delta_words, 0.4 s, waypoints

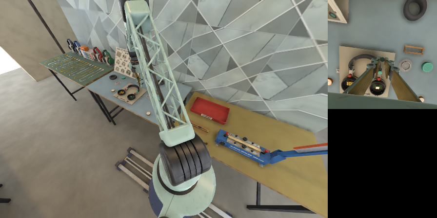R -250 707 971, 2 100 -1, 85 -2 -52, 17. Base. Camera 792, 0 75 66, 100 0 0

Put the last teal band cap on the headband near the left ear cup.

R left 116 up 6 away 9 tipleft 1 close 3 B500500500
